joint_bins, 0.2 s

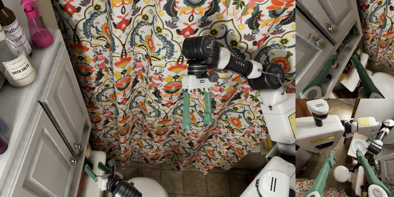R joints 139 10 -96 60 29 105 -70, 370 25 1655, -60 45 -67, 33 89 30, 80. L joints 137 52 -124 128 -60 -42 125, 603 352 1285, 84 9 -54, -26 -81 -53, 52. Torso joints 575. Camera 217 429 2357, 39 -40 -83, -67 -75 4

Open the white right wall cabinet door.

121 127 130 126 125 113 130 165 108 132 133 129 143 87 98 106 127
